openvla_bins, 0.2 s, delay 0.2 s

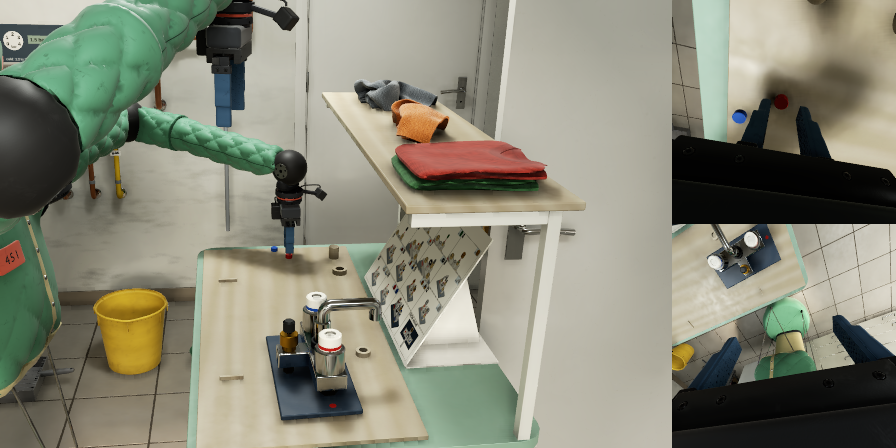R -152 -166 1065, -3 94 34, -3 34 -94, 110. L -121 56 1890, -3 94 34, 15 34 -93, 32. Camera 1593, 3 -94 -35

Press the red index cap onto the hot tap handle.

128 128 128 128 128 128 255 128 128 128 128 128 128 74
